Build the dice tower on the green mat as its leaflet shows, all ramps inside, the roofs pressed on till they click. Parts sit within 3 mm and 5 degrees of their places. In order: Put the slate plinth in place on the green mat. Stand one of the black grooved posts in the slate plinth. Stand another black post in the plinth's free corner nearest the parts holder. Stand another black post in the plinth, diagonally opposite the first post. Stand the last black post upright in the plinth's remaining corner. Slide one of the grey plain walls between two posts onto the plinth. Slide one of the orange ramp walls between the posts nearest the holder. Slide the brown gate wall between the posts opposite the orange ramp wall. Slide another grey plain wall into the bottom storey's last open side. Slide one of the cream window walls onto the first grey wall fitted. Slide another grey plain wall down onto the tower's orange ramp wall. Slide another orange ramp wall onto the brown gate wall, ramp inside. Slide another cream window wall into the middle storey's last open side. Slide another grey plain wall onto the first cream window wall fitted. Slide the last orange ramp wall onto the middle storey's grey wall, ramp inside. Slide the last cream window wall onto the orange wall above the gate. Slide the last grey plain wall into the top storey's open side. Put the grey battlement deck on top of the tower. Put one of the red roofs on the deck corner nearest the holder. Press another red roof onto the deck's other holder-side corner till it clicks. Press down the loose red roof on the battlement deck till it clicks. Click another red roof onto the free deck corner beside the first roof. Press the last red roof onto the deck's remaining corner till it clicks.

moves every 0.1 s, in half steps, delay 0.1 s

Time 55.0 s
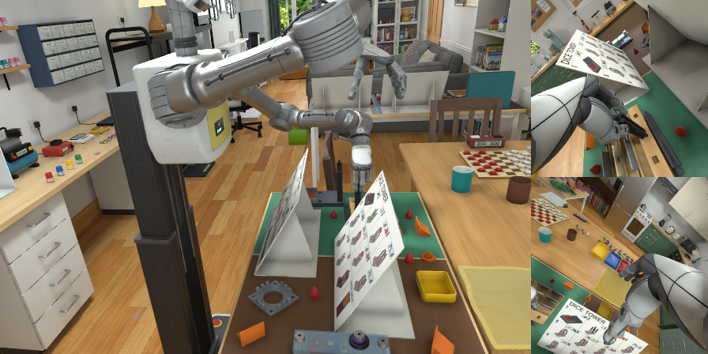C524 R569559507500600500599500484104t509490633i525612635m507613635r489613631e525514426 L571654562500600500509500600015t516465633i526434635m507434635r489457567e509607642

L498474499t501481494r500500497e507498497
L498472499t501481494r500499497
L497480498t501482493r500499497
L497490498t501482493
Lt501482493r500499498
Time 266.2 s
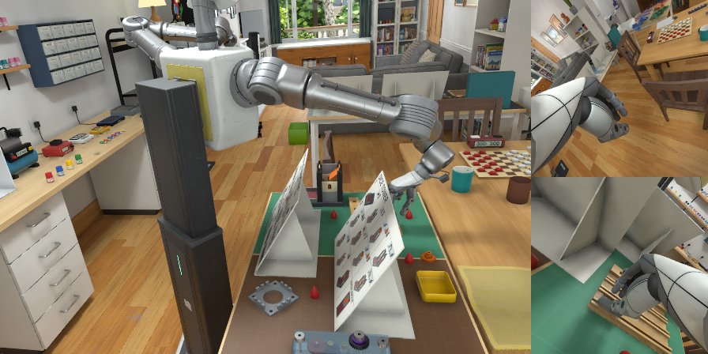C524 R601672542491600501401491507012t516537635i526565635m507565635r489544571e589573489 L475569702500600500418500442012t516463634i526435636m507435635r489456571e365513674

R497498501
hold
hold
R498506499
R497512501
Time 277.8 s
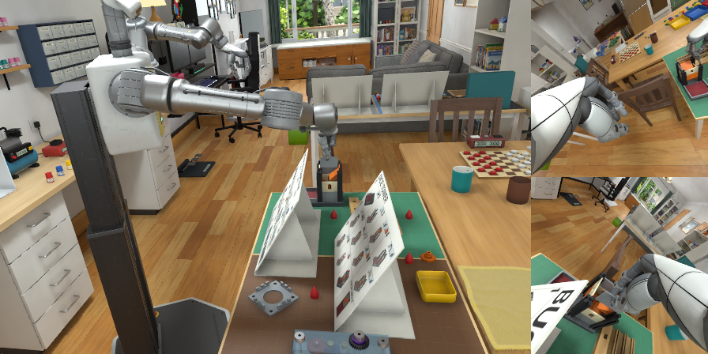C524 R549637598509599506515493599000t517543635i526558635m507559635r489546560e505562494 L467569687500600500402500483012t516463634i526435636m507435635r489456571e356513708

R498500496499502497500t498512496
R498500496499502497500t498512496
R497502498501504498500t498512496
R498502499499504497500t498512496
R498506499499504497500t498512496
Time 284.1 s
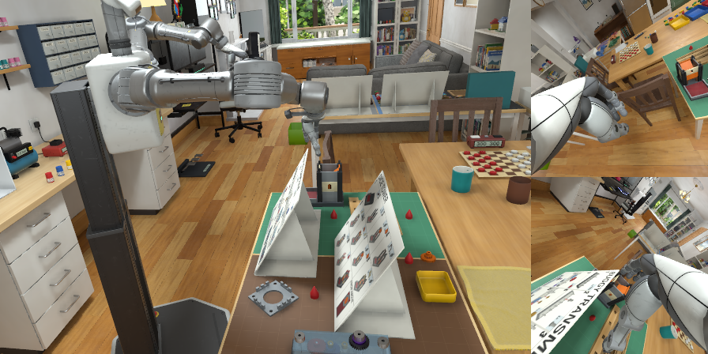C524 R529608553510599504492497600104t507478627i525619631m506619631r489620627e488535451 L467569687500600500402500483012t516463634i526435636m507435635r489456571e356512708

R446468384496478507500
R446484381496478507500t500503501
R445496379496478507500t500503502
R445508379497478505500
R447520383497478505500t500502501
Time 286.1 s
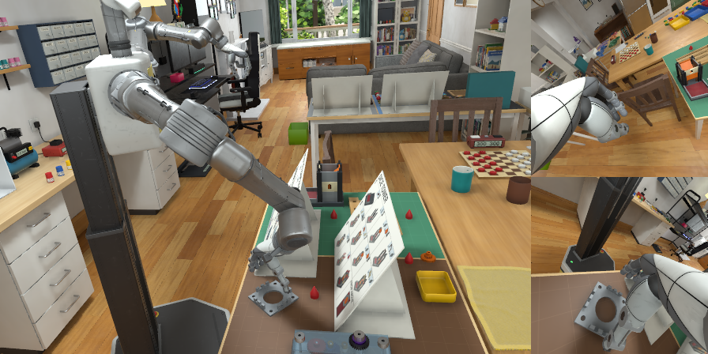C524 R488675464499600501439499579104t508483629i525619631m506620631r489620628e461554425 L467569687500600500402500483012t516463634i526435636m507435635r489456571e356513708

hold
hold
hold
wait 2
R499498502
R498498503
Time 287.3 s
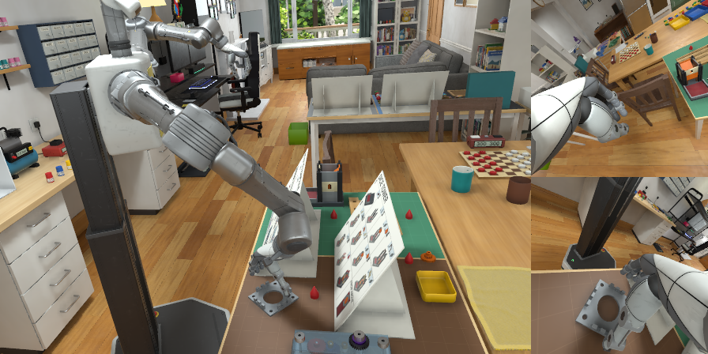C524 R488676464500600500439500579104t508483629i525619631m506620631r489620628e462555426 L467569687500600500402500483012t516463634i526435636m507435635r489456571e356513708

R502520501
R502522501499500497500
R499526502
R498530499
R498528499
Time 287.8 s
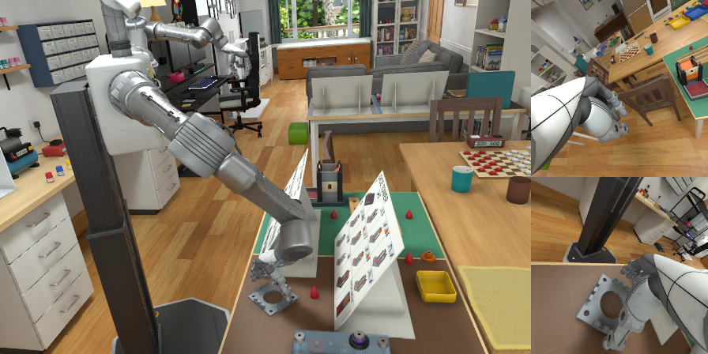C524 R489683465500600500439500579104t508483629i525619631m506620631r489620628e463561428 L467569687500600500402500483012t516463634i526435636m507435635r489456571e356513708

R497524501e510520511
R498514499e511510509
hold
hold
Rt500502501i500498501m500498501r500498501
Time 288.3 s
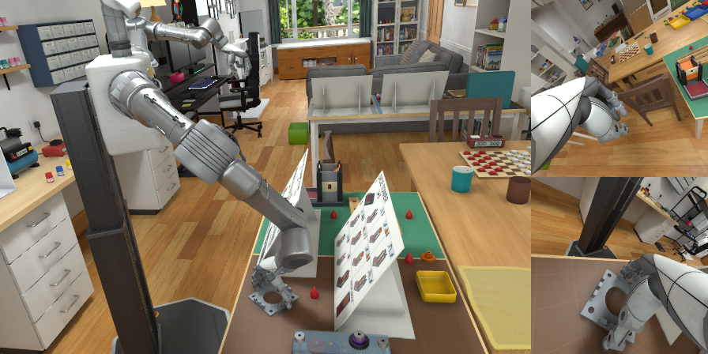C524 R489687465501600500439500579104t508483629i525619631m506620631r489620628e465563429 L467569687500600500402500483012t516463634i526435636m507435635r489456571e356513708

R497498501t501505503i500494503m500495503r500495503
Rt501508504i500492504m500492504r500492504
Rt501510504i500490503m500490503r500490502
Rt502511502i500489501m500489501r500489501
Rt500499500i500502500m500489500r500489500
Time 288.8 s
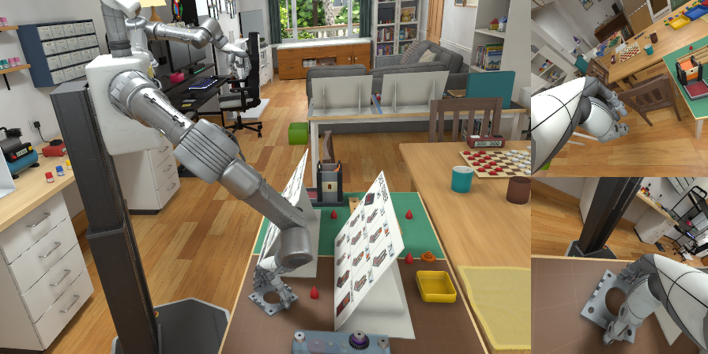C524 R489687465501600500439501579102t509490633i525609635m506609635r489608631e465563429 L467569687500600500402500483012t516463634i526435636m507435635r489456571e356513708

Rt500506501i500497501m500499500r500499500
Rt500522504i499488502m500499500r500498501
Rt501540505i499480503m500497501r500497501
Rt501536505i499484502m500494501
Rt501534504i499484502m500493500
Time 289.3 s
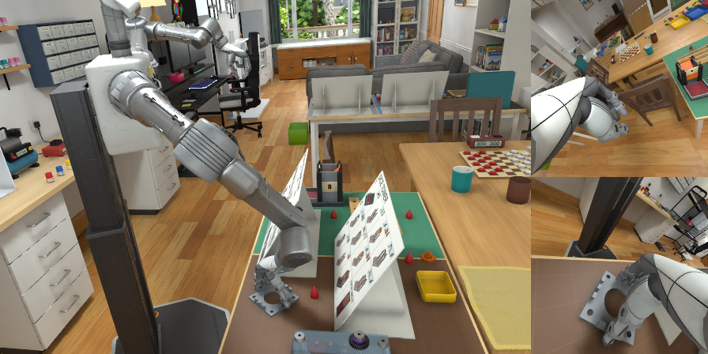C524 R489686465501600500439500579102t509489633i525609636m506606636r489606631e464563429 L467569687500600500402500483012t516463634i526435636m507435635r489456571e356513708

Rt501534504i499483502r500496500
Rt501536504
Rt501537504i499483502r500495501
R497498501t501537503m500491500r500493501
R497488501t501538503i499483502m500490501
R497480501t501538503
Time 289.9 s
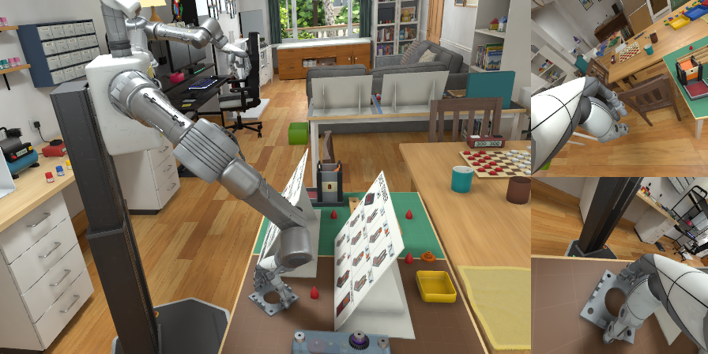C524 R489686465501600500439501579100t509491633i525607636m507607635r489607631e464562429 L467569687500600500402500483012t516463634i526435636m507435635r489456571e356513708

R498484499t501537503
R498492499t501537503
Rt501537503
Rt501537503
R500494500t501537503
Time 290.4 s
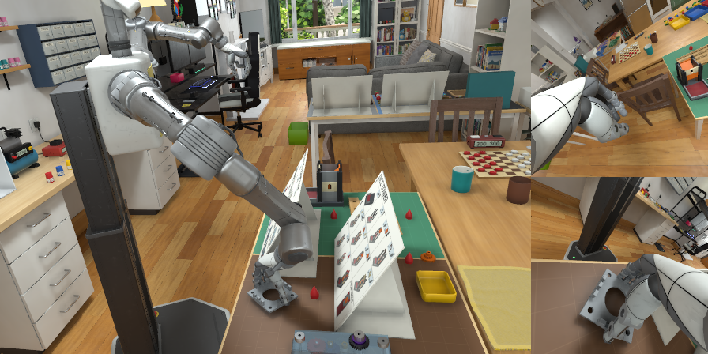C524 R488684465501600500439500579100t509491633i525607636m507608635r489607631e464561428 L467569687500600500402500483012t516463634i526435636m507435635r489456571e356513708

R500468500t501537503
R498438499t501537503
R497404501t501537503
R497382501t501537503
R497372501t501537503e470414483
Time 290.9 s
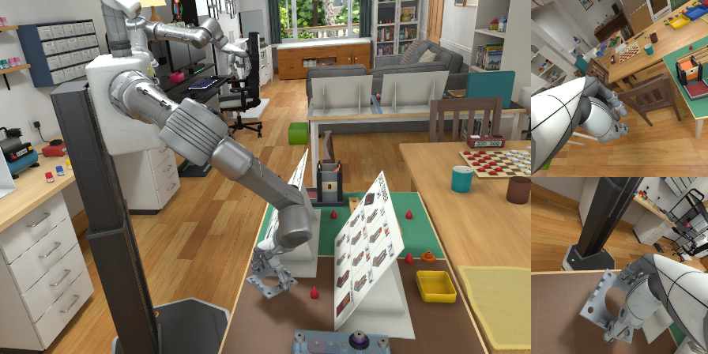C524 R489665464501600500439501579100t509491633i525607636m507608635r489607631e458546423 L467569687500600500402500483012t516463634i526435636m507435635r489456571e356513708

R499370502t500537503
R499370502t500537503
R497370501t500537503
R498370499t500537503m499489501
R502370504t500537503
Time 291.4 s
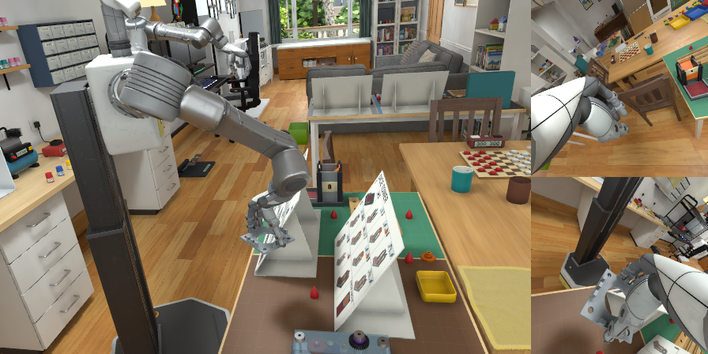C524 R489630465502600500439501579100t509491633i525607636m507608635r489607631e445525420 L467569687500600500402500483012t516463634i526435636m507435635r489456571e356513708

R519380522501504503500t500537503
R540400545501508503500t500537503
R564436570502512501500t500537503
R581472588500516500500t500537503
R588492595501518498500t500537503e583534530
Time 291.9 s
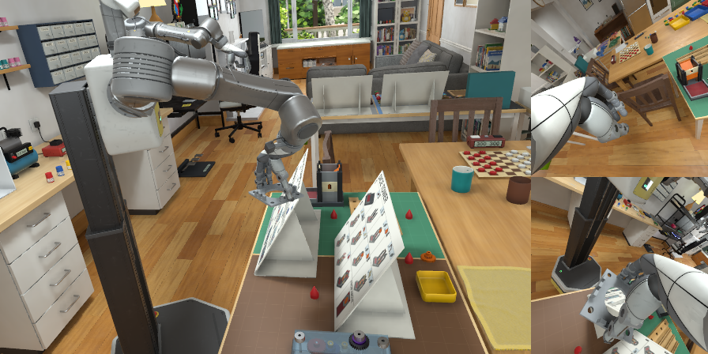C524 R502608478501600499446501584100t509491633i525607636m506607636r489607631e449523422 L467569687500600500402500483012t516463634i526435636m507435635r489456571e356513708

R588498595501520498500t500536503e584536536
R586496596499520497500t500536503e583534542
R583498597500520496500t500537503i500483503
R584498598500518496500t500537503
R587498597502518497500t500536503
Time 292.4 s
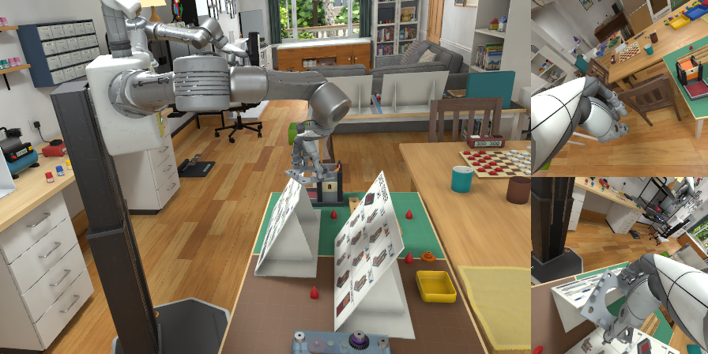C524 R525608504501600498461502592100t509491633i525608636m506607636r489607631e471532434 L467569687500600500402500483012t516463634i526435636m507435635r489456571e356513708

R589498598502518497500t500536502
R583498599500520496500t500536502e574522574
R575498606500520496500t500536502e568512580
R564498611502520494500t500536503i499482502r500492501
R553504617502520494500t500536503
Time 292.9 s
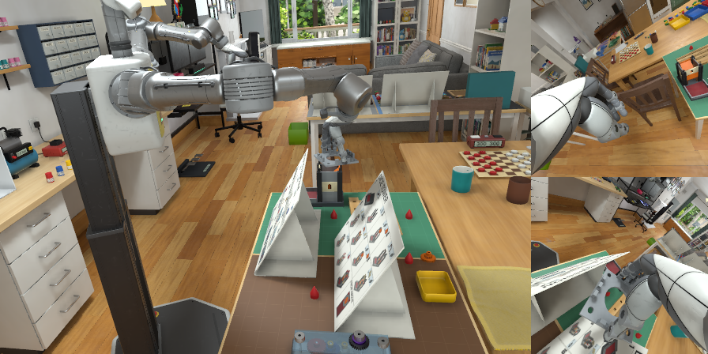C524 R547608532502600498479502598100t509491633i525608636m506607636r489607631e490538453 L467569687500600500402500483012t516463634i526435636m507435635r489456571e356514708

R540512622500520496500t500536503m500489500
R522528621500518496500t500537503e545516584
R508542620502516494500t500537503e537520579
R497550619502516494500t500537503e533522581
R490556618502516497500t500537503e529526583
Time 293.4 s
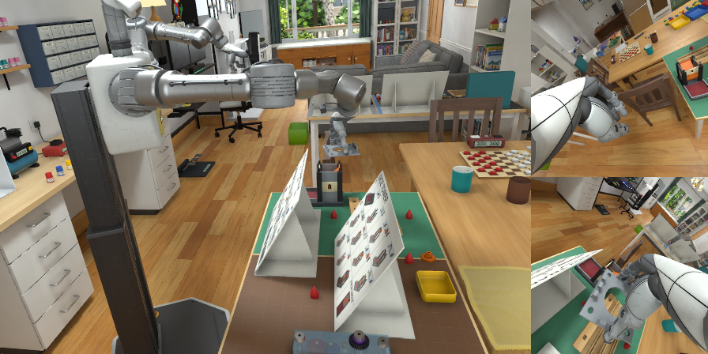C524 R554617564504600497495503600100t509491633i525607636m507607635r489607631e502543475 L467569687500600500402500483012t516463634i526435636m507435635r489456571e356513708

R490556615502516497500t500537503
R492556616502516494500t499537503
R489558617502516494500t499537503
R488556614503516495500t499537503e510534602
R490556601502514497500t499537503e504536600
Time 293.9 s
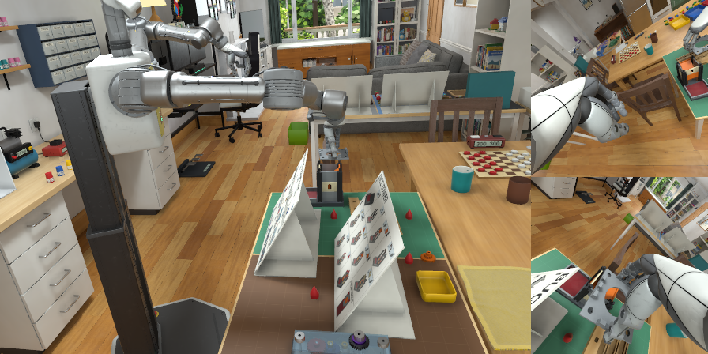C524 R552632596505600497510503599100t509491633i525607636m507607635r489607631e507551501 L467569687500600500402500483012t516463634i526435636m507435635r489456571e356513708

R493554581502510497500t499537503e496540583
R496548547502506497500t499537503
R497542515t499537503i500484503
R497526498t499537503
Rt499537503
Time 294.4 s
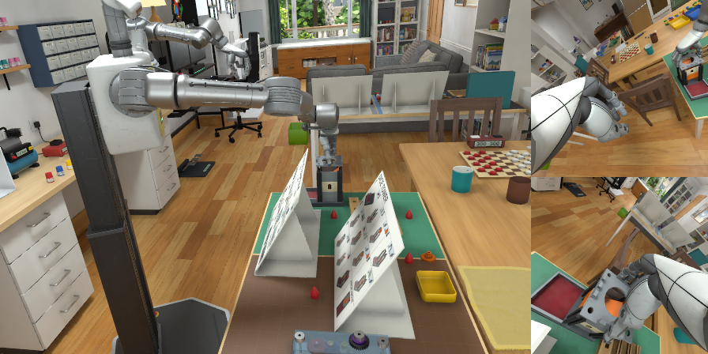C524 R551644608506600497515502599100t509491633i525608636m507607635r489607631e506559513 L467569687500600500402500483012t516463634i526435636m507435635r489456571e356513708

Rt499537503
Rt499537503
Rt499537503
Rt499537503
R498498496t499537503
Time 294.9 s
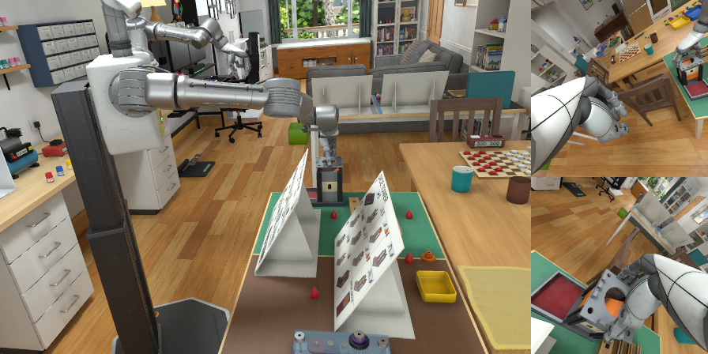C524 R551644608506600497515502599100t509491633i525608636m507607635r489607631e506559513 L467569687500600500402500483012t516463634i526435636m507435635r489456571e356513708

Rt499537503
R496498495t499537503
Rt499537503
Rt499537503
Rt500537503
Rt500537503
R498500499t500537503i499483502
R498504499502500501500t500537503
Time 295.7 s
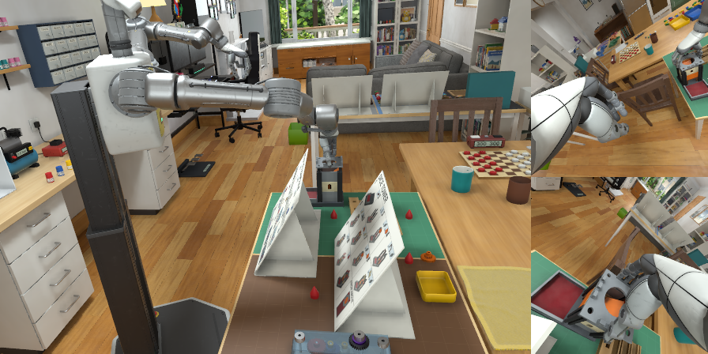C524 R551644607506600497515502599100t509491633i525608636m507607635r489607631e506559513 L467569687500600500402500483012t516463634i526435636m507435635r489456571e356513708

R497506498t500537503
R497506498t500537503
R497508498t500537503
R497508498t500537503
Rt500537503
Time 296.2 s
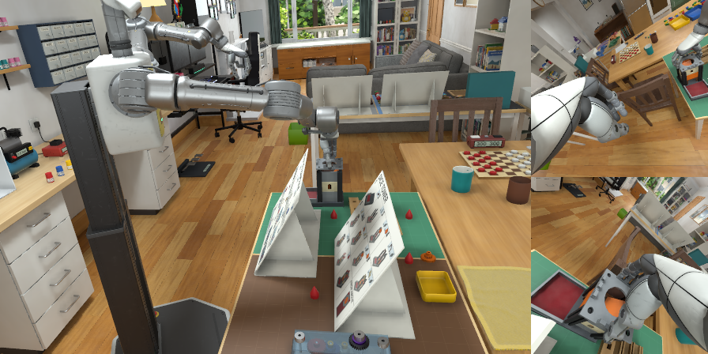C524 R551647608505600498515501599100t509491633i525607636m507607635r489607631e505561513 L467569687500600500402500483012t516463634i526435636m507435635r489456571e356513708

Rt500537503
Rt500537503
R498496496t500537503
Rt500537503
Rt500537503
R498496496t500537503
Rt500537503
Rt500537503
Rt500537503
Rt500537503
R497498498t500537503
R497502498t500537503
R497508498t500537503
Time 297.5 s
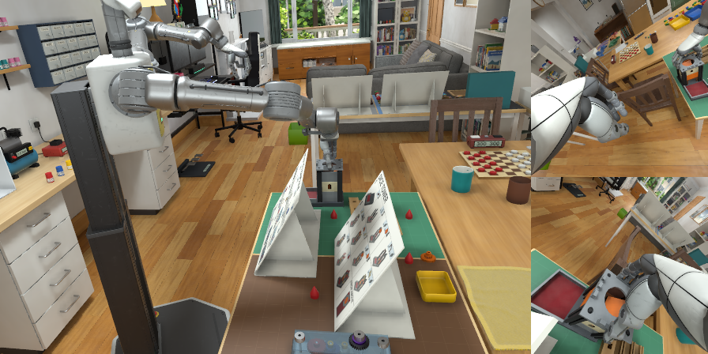C524 R551647608506600498515501599100t509491633i525607636m507607635r489607631e505561513 L467569687500600500402500483012t516463634i526435636m507435635r489456571e356513708

R498510496t500537503
R498508496t500537503m499489501
R497504498t500537503
Rt499527503i500488502m499492500r500494501
Rt500509502i500496501m500497500r500498500
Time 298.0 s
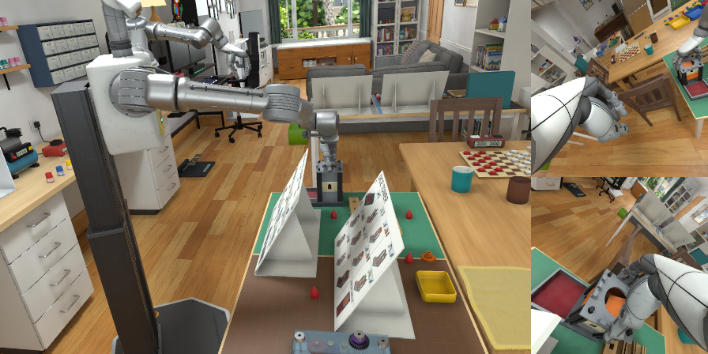C524 R551649608506600498515501599100t509491633i525607636m506607636r489607631e505563514 L467569687500600500402500483012t516463634i526435636m507435635r489456571e356513708

Rt500499500i500501500m501500500r500501500
Rm500501500
Rt500501500m500501500r500501500
Rt500501500i500500501m500501500r500501500
Rt500499500i500502500m500503500r500503500
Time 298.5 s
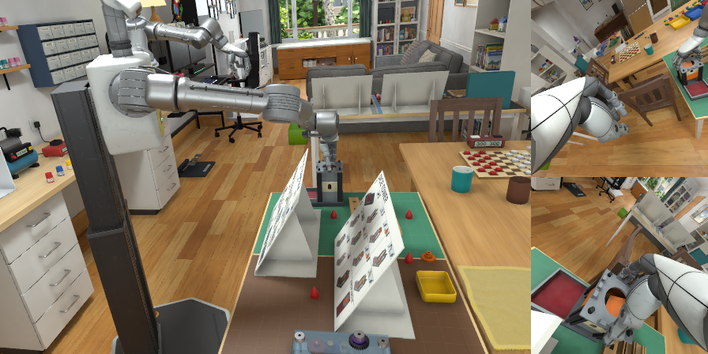C524 R551649608506600498515501599104t509488632i525610635m507609635r489609631e505563514 L467569687500600500402500483012t516463634i526435636m507435635r489456571e356513708

Rt499495497i500507497m500508498r500508498
Ri500507497r500508498
Rt500499499i500507497
R498494496i500509496
R498472496t500502501i500508495
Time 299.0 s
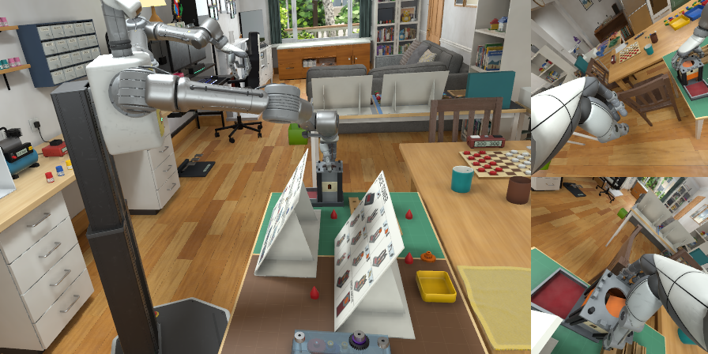C524 R551649608506600498515501599104t508485630i525616633m507617633r489617629e505563514 L467569687500600500402500483012t516463634i526435636m507435635r489456571e356513708

R499448497i500501499
R499444497i500499500e505464496
R495456497e504468500
R497472498e502484504
hold
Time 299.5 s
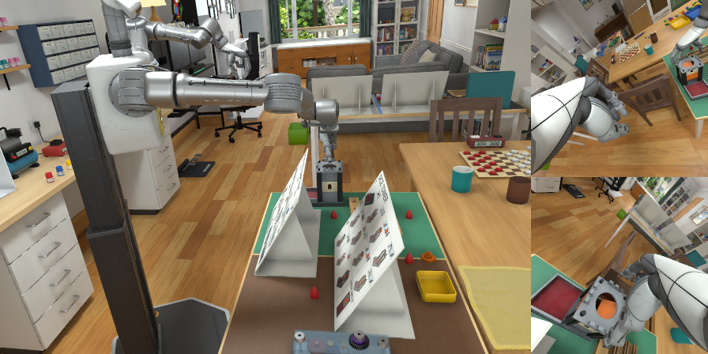C524 R551638607506600498515501599104t508486631i524612635m507617633r489618629e506555511 L467569687500600500402500483012t516463634i526435636m507435635r489456571e356513708

hold
hold
hold
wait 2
Rt500501501i501503499m500499501r499491502
Rt500502502i501502500m500498501r498464498
